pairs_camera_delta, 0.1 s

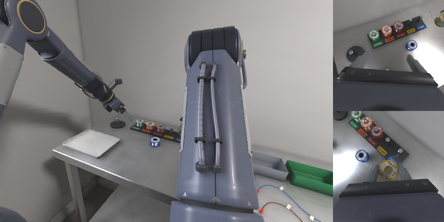R 90 90 751, -33 53 78, 89 -11 45, 54. L -206 16 768, 42 59 69, 65 34 -68, 110. Camera 468, 8 -92 -38

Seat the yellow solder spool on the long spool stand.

R: position x=-24 y=-20 z=+43 rotation rx=+0.5 ry=+0.1 rz=-0.1 grip=-10 | L: position x=+0 y=+0 z=+0
